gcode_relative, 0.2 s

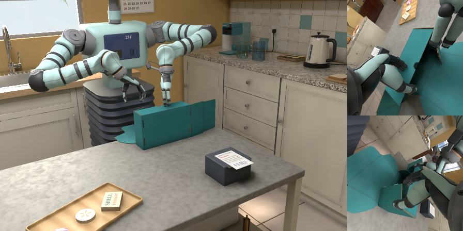R 381 -93 185, 19 -8 -98, 16 99 -5, 53, tips 13 6 105, 17 72 105, 3 72 105. L 436 33 174, -21 9 -97, -89 39 22, 53, tips 12 -6 105, 18 -72 105, 3 -72 105. Base. Camera 1636 -644 605, -81 48 -34, 52 85 -3

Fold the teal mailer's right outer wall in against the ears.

T1 G91 G1 X30.5 Y14.9 Z9.5 A-4.0 B7.9 C-11.0 S52.8
T2 G91 G1 X0.4 Y0.2 Z-0.2 A0.0 B0.0 C0.0 S62.1
T2 M100 (middle) 0.6 -0.7 -1.0
